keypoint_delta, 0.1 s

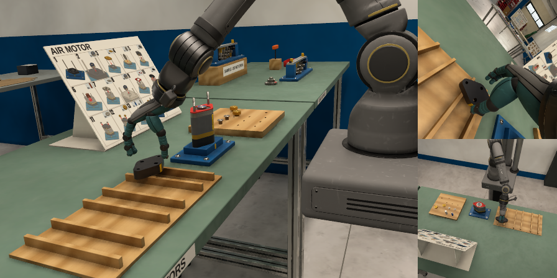R -136 248 750, 0 100 0, -91 0 41, 65, tips 12 0 105, 18 78 105, 3 78 105. Base. Camera 306, -2 29 96, 100 5 0

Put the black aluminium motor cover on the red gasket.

R500503501504501497495501501t500500500i500500500m500500500
